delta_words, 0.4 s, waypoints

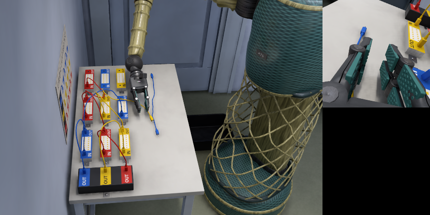R -32 1166 1268, 22 38 -90, -97 0 -24, 26. Camera 1219, 3 68 74, 100 -4 0

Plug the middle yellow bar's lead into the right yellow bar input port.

R right 39 near 17 tipaway 1 ccw 7
